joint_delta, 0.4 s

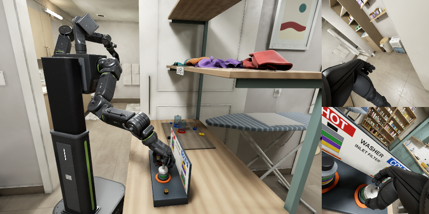R joints -50 10 107 68 64 -62 -34, -256 -651 96, 0 0 -100, 15 -99 0, 40, tips 12 11 105, 20 64 106, 6 64 106, -9 36 47, -18 35 43. L joints 146 23 -116 107 103 -68 77, 472 31 493, 0 0 -100, -100 0 0, 81, tips 13 10 103, 18 -89 104, 3 -90 105, -11 -90 102, -24 -88 86. Torso joints 803. Base. Camera -781 -802 493, 92 29 -27, 31 -95 2

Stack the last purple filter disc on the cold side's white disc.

R514389491768515402554526t501489500i500515500m500515500r500499504l501498505 L500500501498501499499500 T499 B500500500
